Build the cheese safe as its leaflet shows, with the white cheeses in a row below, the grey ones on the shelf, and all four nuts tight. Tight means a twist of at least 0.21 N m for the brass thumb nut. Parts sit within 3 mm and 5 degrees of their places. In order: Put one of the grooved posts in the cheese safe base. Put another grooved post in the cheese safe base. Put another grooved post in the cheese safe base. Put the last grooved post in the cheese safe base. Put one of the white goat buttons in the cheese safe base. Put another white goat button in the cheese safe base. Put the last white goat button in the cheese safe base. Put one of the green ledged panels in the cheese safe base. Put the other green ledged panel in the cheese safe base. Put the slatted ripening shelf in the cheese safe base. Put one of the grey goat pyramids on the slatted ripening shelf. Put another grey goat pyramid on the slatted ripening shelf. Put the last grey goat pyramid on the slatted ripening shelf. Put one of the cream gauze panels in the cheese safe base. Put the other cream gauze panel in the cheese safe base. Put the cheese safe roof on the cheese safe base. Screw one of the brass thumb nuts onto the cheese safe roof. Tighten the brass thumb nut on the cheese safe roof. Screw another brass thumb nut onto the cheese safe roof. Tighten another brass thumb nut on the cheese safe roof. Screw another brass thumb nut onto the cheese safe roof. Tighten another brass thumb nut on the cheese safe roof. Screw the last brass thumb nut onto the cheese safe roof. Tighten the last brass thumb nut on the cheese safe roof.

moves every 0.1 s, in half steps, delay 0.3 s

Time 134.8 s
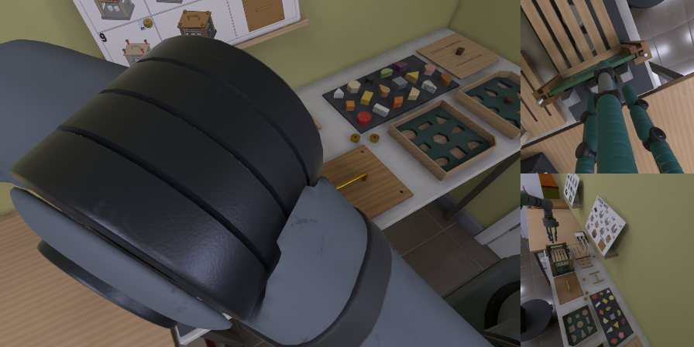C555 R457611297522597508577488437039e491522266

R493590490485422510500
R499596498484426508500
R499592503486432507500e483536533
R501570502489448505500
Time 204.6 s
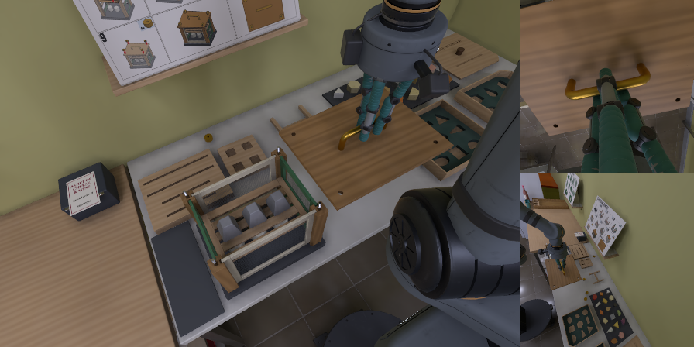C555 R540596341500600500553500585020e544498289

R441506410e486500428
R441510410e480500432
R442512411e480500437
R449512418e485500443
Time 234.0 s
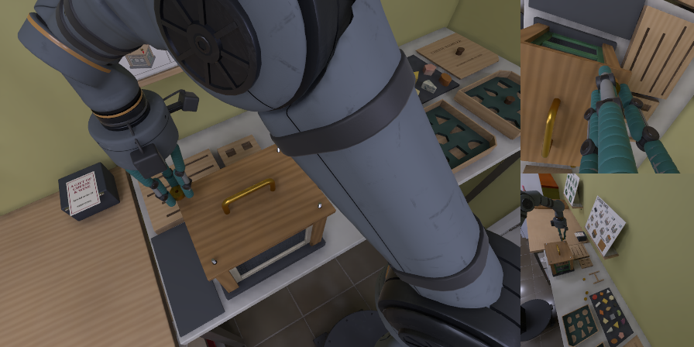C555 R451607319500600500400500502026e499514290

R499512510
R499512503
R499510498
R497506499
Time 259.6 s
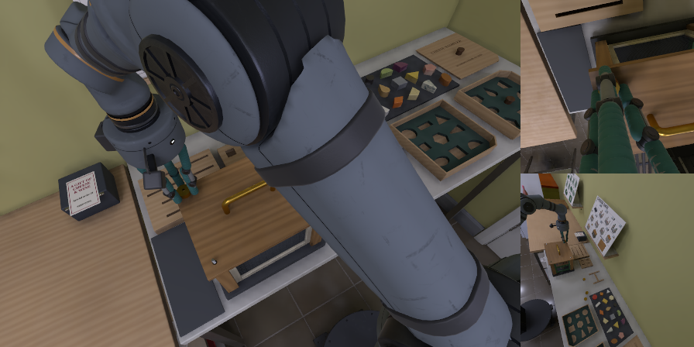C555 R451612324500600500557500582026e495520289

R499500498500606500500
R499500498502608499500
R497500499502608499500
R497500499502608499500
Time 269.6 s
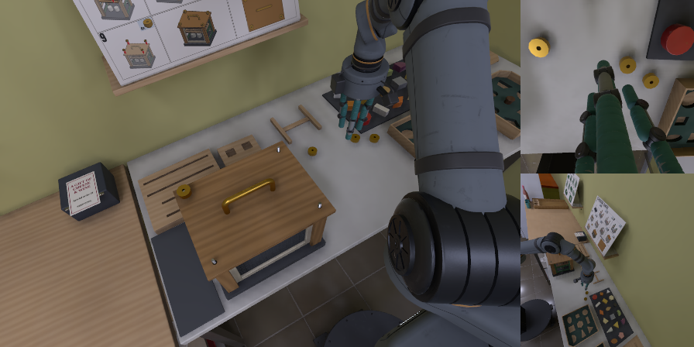C555 R552647390500600499522501598040e546537341

hold
R500498500502500499500
hold
hold
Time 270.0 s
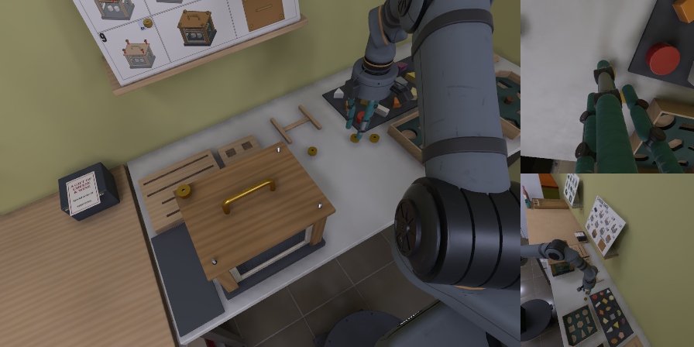C555 R558651394500600499503501600040e552543347

R500508500500500500505
R500516500
R500528500
R500536500
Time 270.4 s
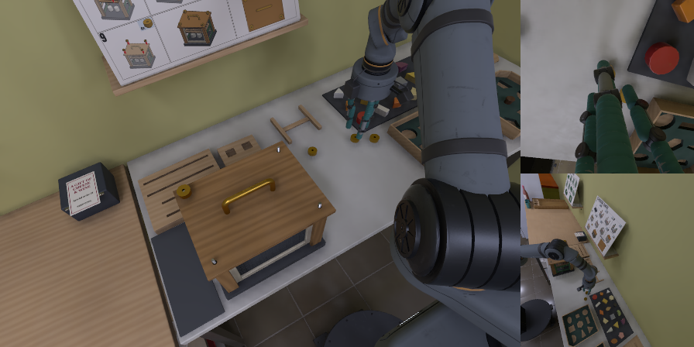C555 R558651394500600500503500600040e552542347

R500536500
R500530500
R500520500
R500512500500500500503
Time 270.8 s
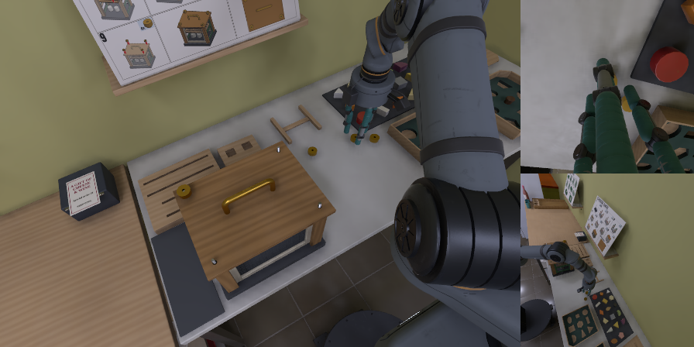C555 R558658394500600500503500600045e552546348

hold
hold
R500500500502500499494
hold
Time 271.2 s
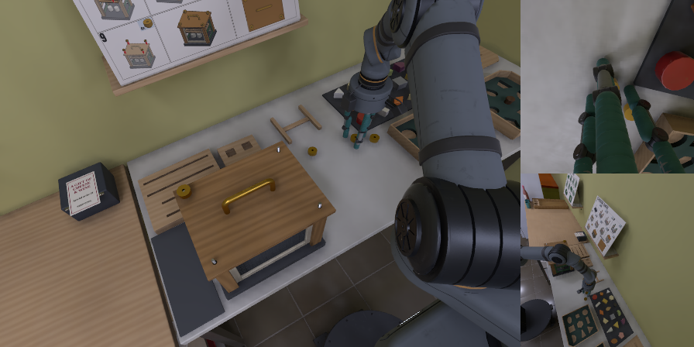C555 R558662394500600500503500600046e553549350

R500500500500500500500
R500500500
hold
hold
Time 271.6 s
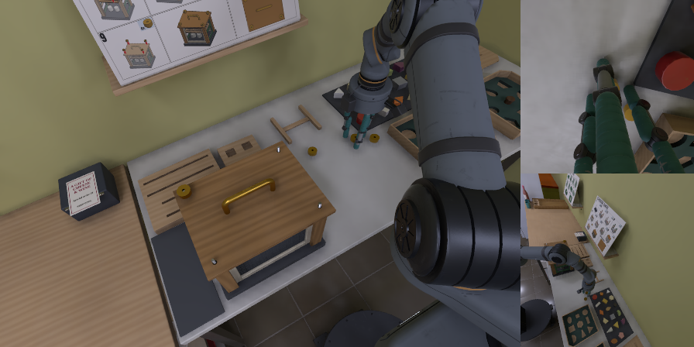C555 R558662394501600500503500600042e552549350

R500500500500500500460
R500502500500500500460
R500502500500500500460
R500500500
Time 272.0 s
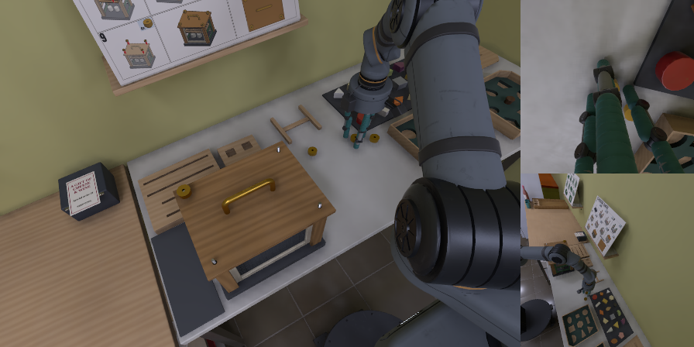C555 R558662394500600500503500600042e552549350

R500498500
hold
hold
hold
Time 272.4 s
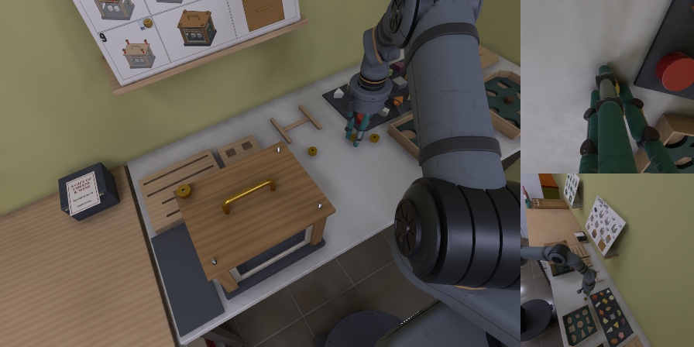C555 R558662394500600500503500600026e552549350

R498492501
R497482499
R492466495500494500500
R485450488500488500500
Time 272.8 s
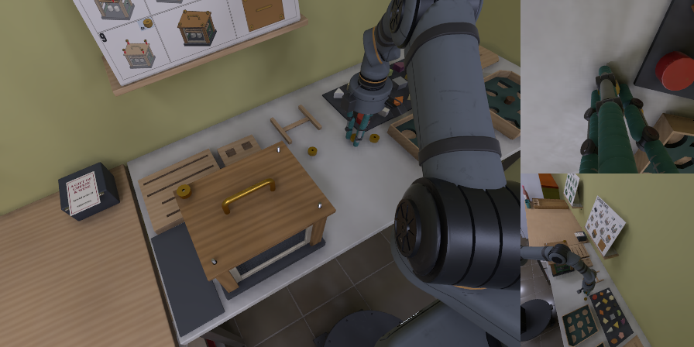C555 R558662394500600500503500600026e552549350

R474432479500478500500
R465422468498470501500e474440457
R460416464498466501500
R457414463497464499500
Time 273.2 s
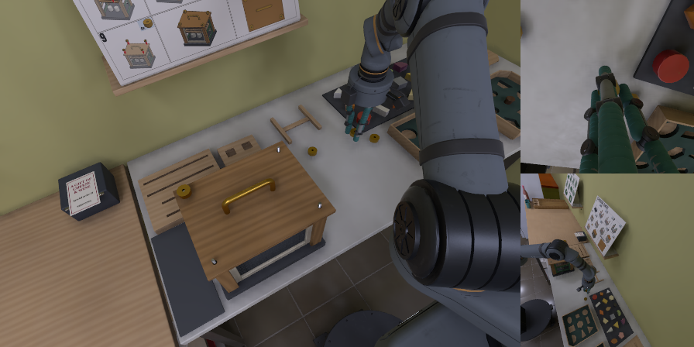C555 R555653393500600501497499600026e551544347

R456414462497464499500
R456414462497462499500
R456414462497462499500
R456414462497462499500
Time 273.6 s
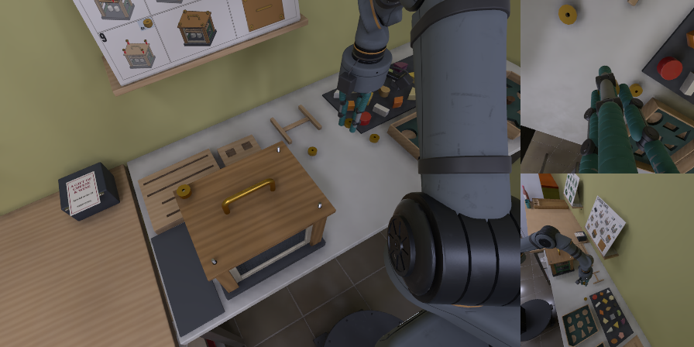C555 R547635385500600501472499596026e545530337

R456416462498464501500
R453422461498464501500
R447436456497462499500
R437456448497462499500
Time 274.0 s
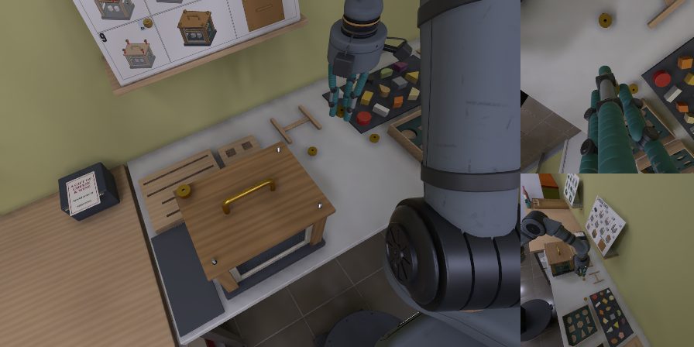C555 R537616377500600501446499584026e540517325

R430480440497462499500
R424498435498462501500
R421506434500464500500e460494450
R421508434500464500500e459498452
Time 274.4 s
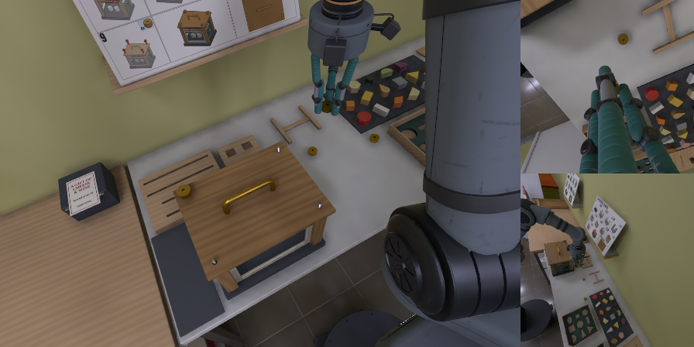C555 R525604367500600501425500567026e535509314

R424508435500466500500
R431508442498468501500
R450506456498476501500
R467504471498484501500
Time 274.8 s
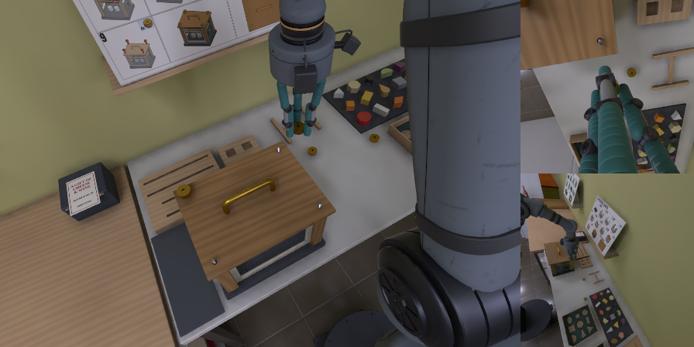C555 R508605353500600500410500544026e527507303

R483502485500492500500
hold
hold
R501500502498500501500
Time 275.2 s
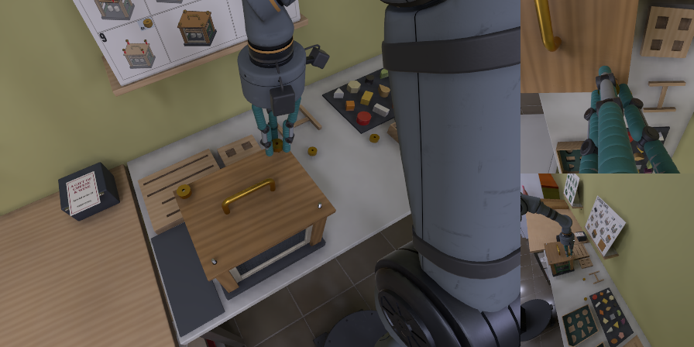C555 R498607344500600500404500529026e522507297

hold
hold
R502502503
R504504509
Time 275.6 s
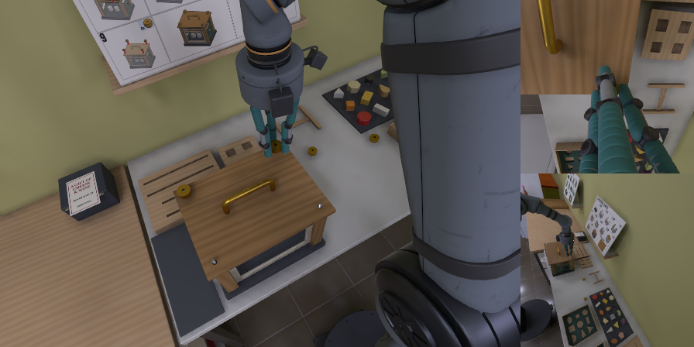C555 R498607344500600500404500528026e522507297

R506506517
R509510521
R506512517
R502512511
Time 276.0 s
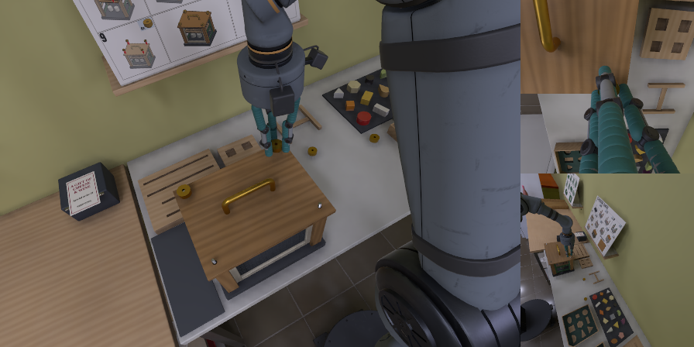C555 R498607345500600500404500528026e522507298

R499510503502498499500
R498508501
R499506498
R500506500
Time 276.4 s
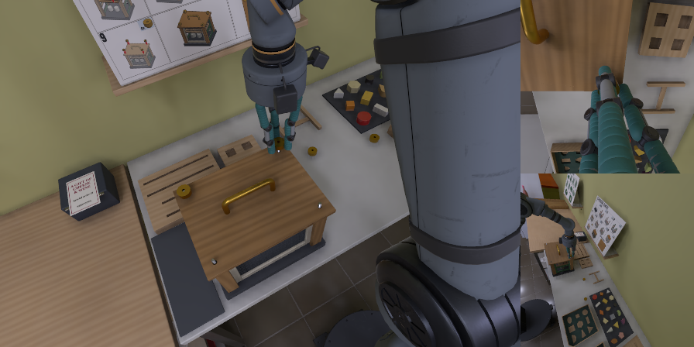C555 R500610349500600500404500528026e522508301

hold
hold
hold
R500504500
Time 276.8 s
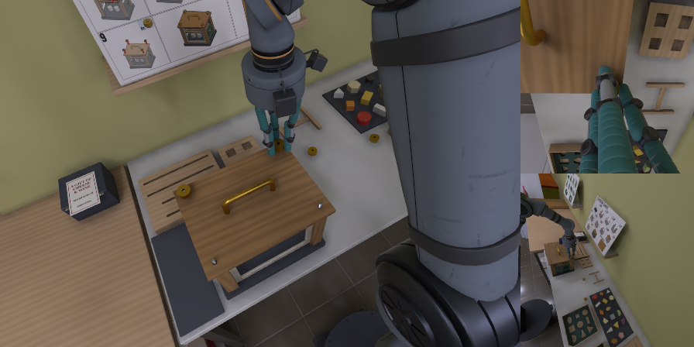C555 R499611349500600500404500527026e521509302

R499508498500504500500
R499506498500522500500
R501502497500546500500
R501500497500576500500
R501500497500598500500
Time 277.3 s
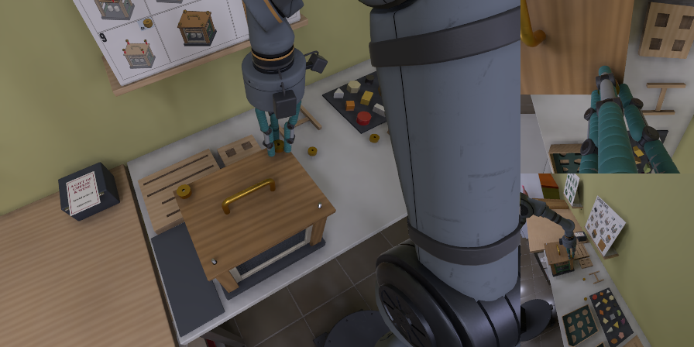C555 R499612349500600500404500528026e521509302

R499500498500606500500
R499500498500608500500e495510492
R499500498500608500500
R499500498502608499500
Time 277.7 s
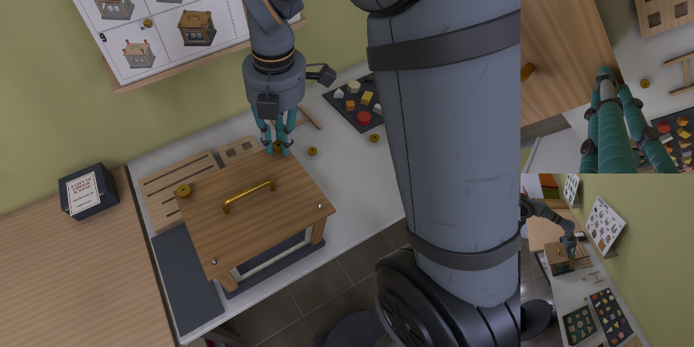C555 R499613349500600500430500572026e521510302

R499500498500608500500
R499500498500606500500
R499500498499608498500
R497500499500608500500
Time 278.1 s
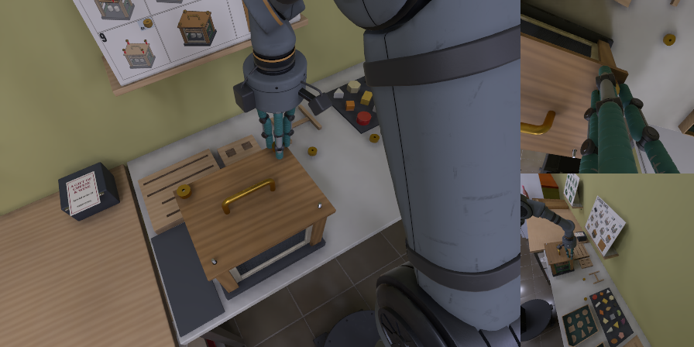C555 R500613349500600500504500600026e520511300

R497500499500608500500e496514493
R497500499500608500500
R497500499502608499500
R497500499500608500500
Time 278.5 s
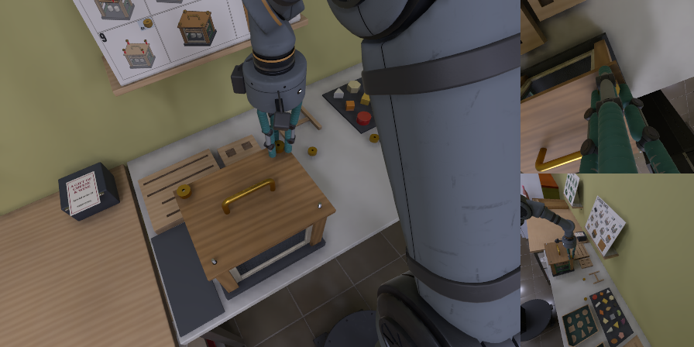C555 R500613349500600500574500567026e520512299

R497500499500606500500
R497500499500604500500
R497500499500604500500
R498500501500608500500
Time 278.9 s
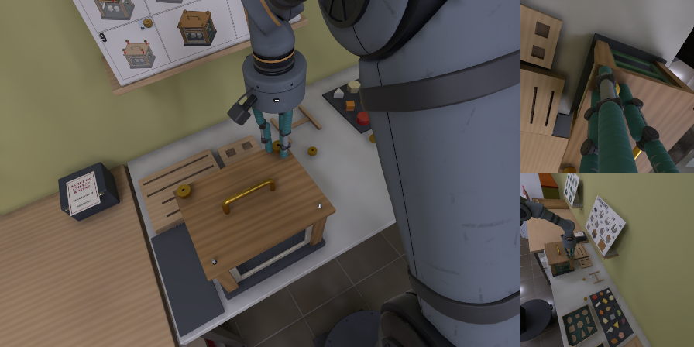C555 R500613349500600500600500492026e519515298

R498500501502608499500
R498500501501608497500
R498500501499608498500e498514497
R500500500500606500500
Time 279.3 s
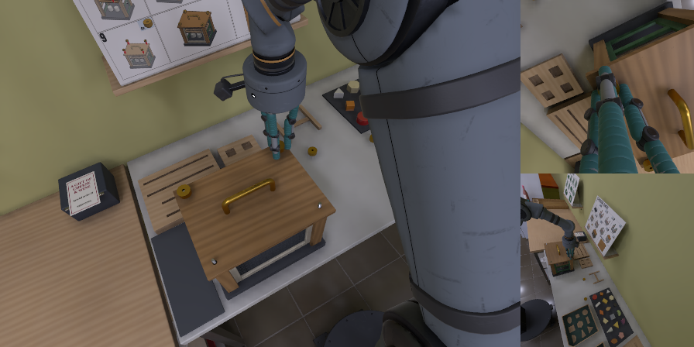C555 R499613348500600500565500424026e519516298

R500500500502606499500
R500500500500608500500
R500500500500608500500
R500500500499608498500
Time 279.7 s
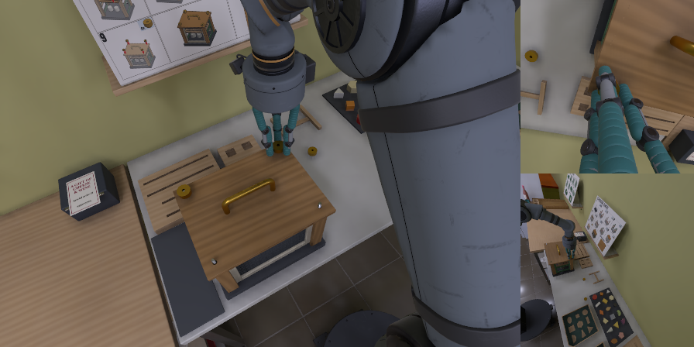C555 R499613349500600500491500400026e519518297

R499500498499608498500
R499500498499600498500
R499500498499562498500
hold
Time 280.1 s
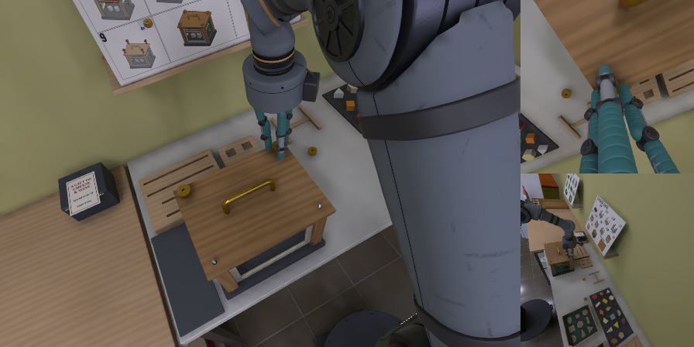C555 R499613349500600500422500438026e519519296

hold
R499500498500500500500
hold
hold
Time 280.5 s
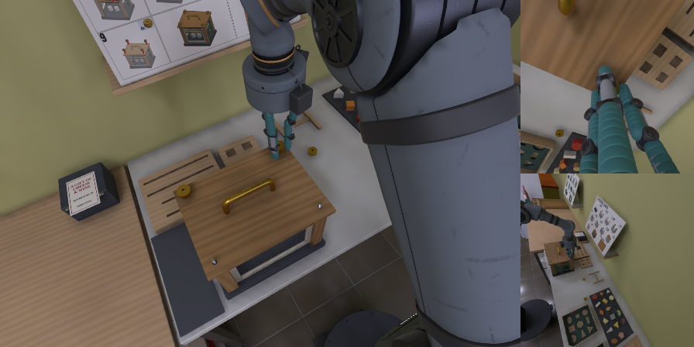C555 R499613349500600500402500481026e519519296

R499500498500500500514
R499500498500500500509
hold
hold
R501500502500492500500
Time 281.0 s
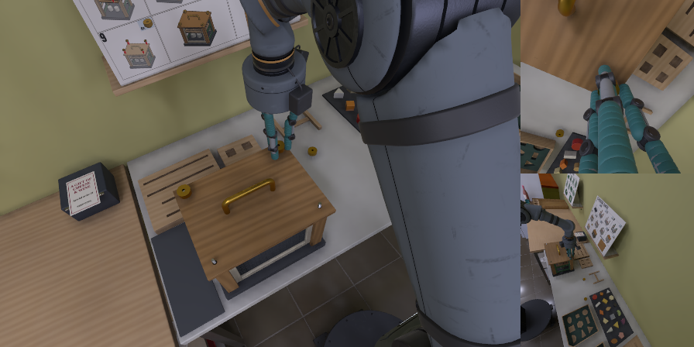C555 R499613348500600500402500481031e519519296

R501500502500452500500e500504500
R500500500500410500500
R500500500500388500500
R500498500500384500500
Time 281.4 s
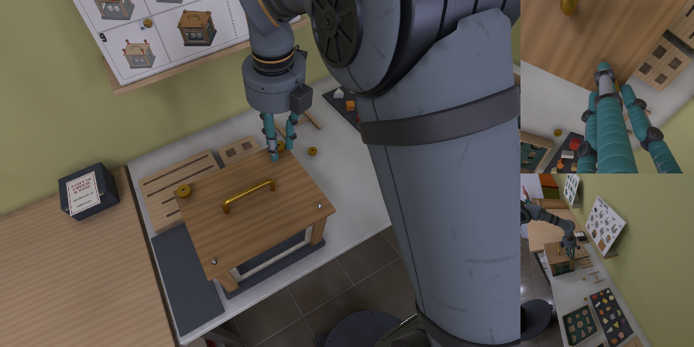C555 R499613349500600500403500474035e519519296

R501500502500384500500
R500500500498384501500
R500500500498382501500
R500500500500384500500
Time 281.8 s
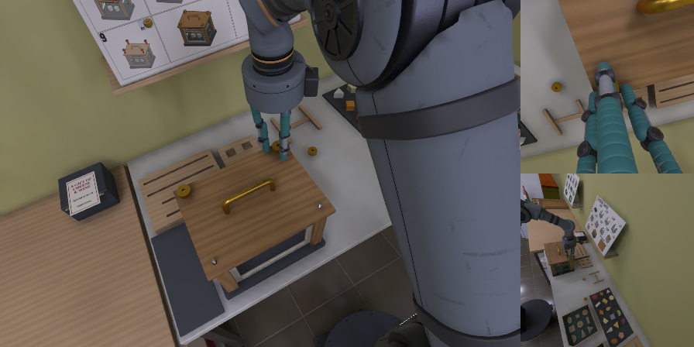C555 R499613349500600500453501412035e519518296

R500498500500384500500e501494497
R500498500498384501500
R500500500498384501500
R500500500498384501500
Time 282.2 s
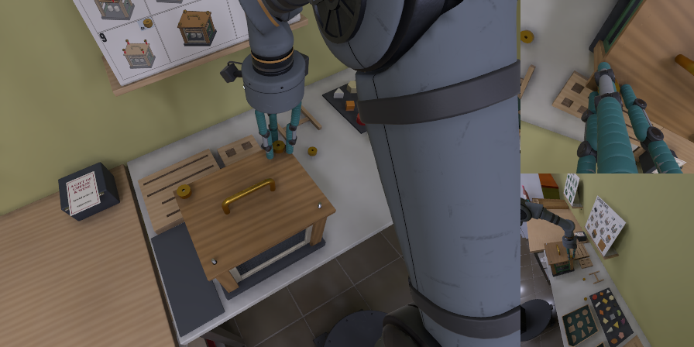C555 R499613349500600500537500407035e519516297

R500500500500382500500
R502500499501384502500e503494501
R502500499498386501500
R500498500498386501500
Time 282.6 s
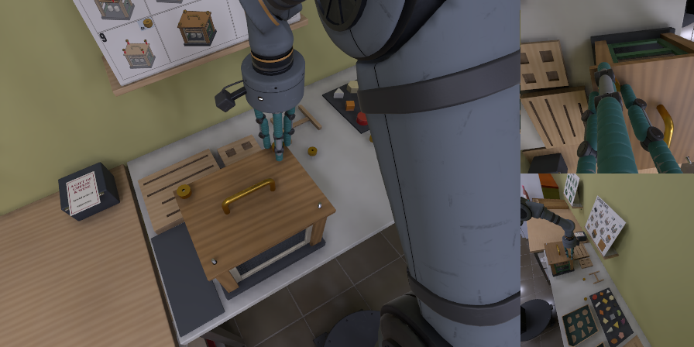C555 R499613349500600500595500468035e519515298

R499498503498386501500
R500500500500384500500
R500500500500384500500e501496502
R500498500498384501500
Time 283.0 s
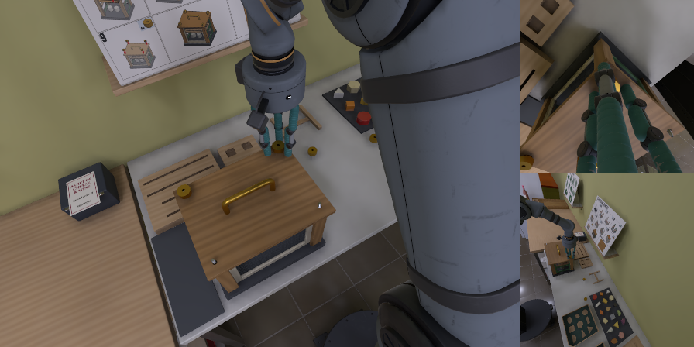C555 R499612349500600500586500551035e519513299

R500500500498384501500
R500500500500384500500
R500500500500384500500
R500498500500384500500
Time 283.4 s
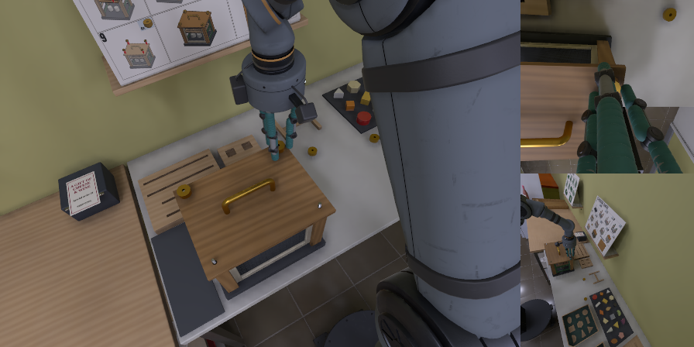C555 R499612348500600500516500599035e520512300

R502500499500384500500e501498504
R501500502498384501500
R499500498498384501500
R500500500500392500500
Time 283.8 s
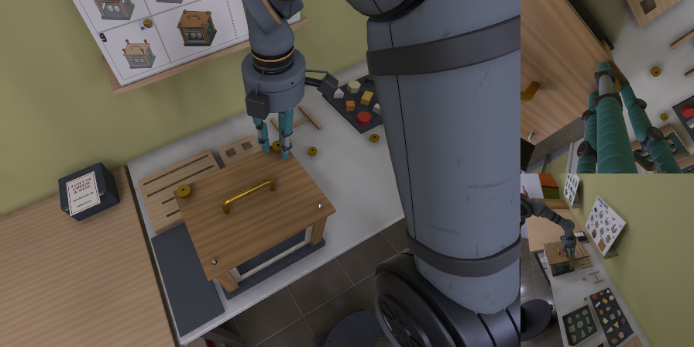C555 R499612349500600501435500576035e521510301

R500500500500432500500
R500500500500476500500
hold
hold
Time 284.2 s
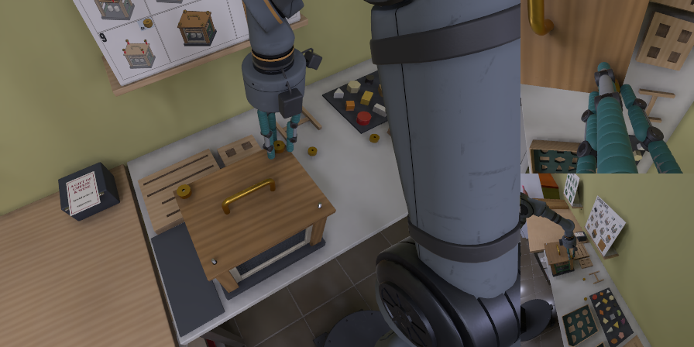C555 R499612349500600500400500506035e521509302

R500500500500508500466
R500500500500516500500
R500500500500534500500
R500500500500554500500
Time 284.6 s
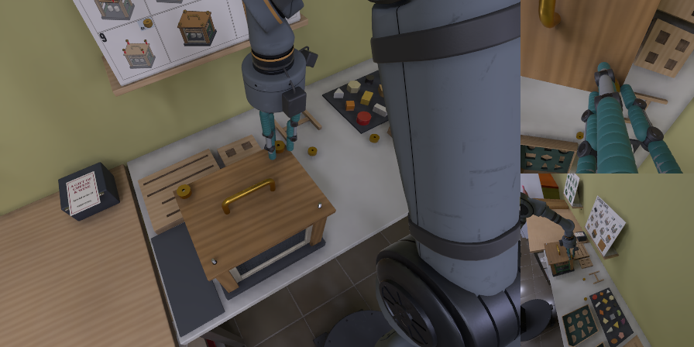C555 R499612349500600500400500502035e521509302

R499500498500578500500
R499500498500600500500
R497500499500610500500e493510490
R497500499500612500500
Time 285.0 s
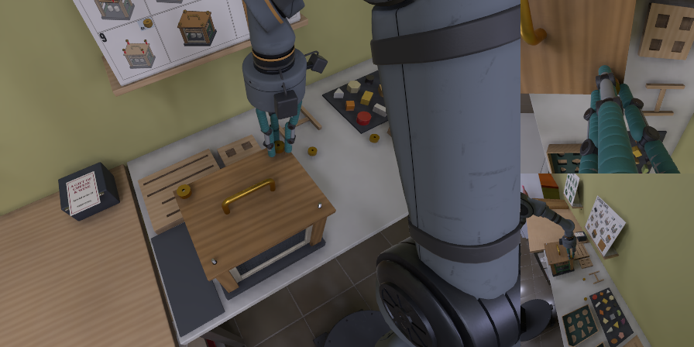C555 R499612349500600500406500533026e521509302

R497500499502610499500
R498500501500610500500
R500500500500610500500
R500500500500610500500
